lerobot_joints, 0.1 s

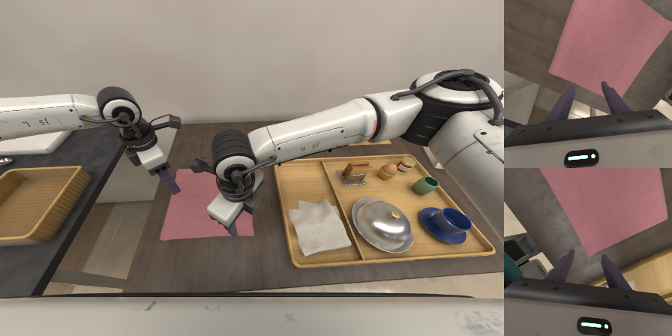R joints 91 8 -100 110 -93 81 45, 317 29 917, 0 0 -100, 84 -55 0, 66. L joints 98 53 -109 107 -88 77 1, 440 257 920, -1 0 -100, -79 -62 1, 67. Torso joints 399. Base. Head 0 52. Camera 145 0 1362, 62 0 -78, 0 -100 0
{"right_j1.pos": 90.9, "right_j2.pos": 8.0, "right_j3.pos": -99.7, "right_j4.pos": 110.1, "right_j5.pos": -92.6, "right_j6.pos": 80.7, "right_j7.pos": 45.4, "right_grip.pos": 52, "left_j1.pos": 98.4, "left_j2.pos": 53.4, "left_j3.pos": -109.0, "left_j4.pos": 107.3, "left_j5.pos": -88.4, "left_j6.pos": 76.8, "left_j7.pos": 1.0, "left_grip.pos": 52, "t1.pos": 399.4, "forward.pos": 0.0, "left.pos": 0.0, "turn_left.pos": 0.0, "pan.pos": 0.0, "tilt.pos": 51.7}

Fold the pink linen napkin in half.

{"right_j1.pos": 90.8, "right_j2.pos": 6.8, "right_j3.pos": -99.3, "right_j4.pos": 109.2, "right_j5.pos": -92.4, "right_j6.pos": 81.1, "right_j7.pos": 52.7, "right_grip.pos": 52, "left_j1.pos": 98.5, "left_j2.pos": 49.7, "left_j3.pos": -109.0, "left_j4.pos": 102.5, "left_j5.pos": -87.1, "left_j6.pos": 77.0, "left_j7.pos": 6.7, "left_grip.pos": 52, "t1.pos": 398.8, "forward.pos": 0.0, "left.pos": 0.0, "turn_left.pos": 0.0, "pan.pos": 0.2, "tilt.pos": 51.6}
